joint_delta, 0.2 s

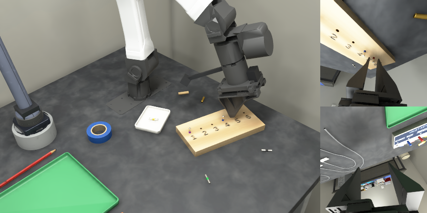R joints -3 -29 130 42 86 8, 315 -296 123, 59 3 -81, 13 98 13, 75. L joints -18 -7 131 33 89 1, 326 384 35, 37 11 -92, -32 95 -1, 21. Camera 713 -217 631, -57 52 -64, 70 72 -4

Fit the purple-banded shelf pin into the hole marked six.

L505484485522500500500
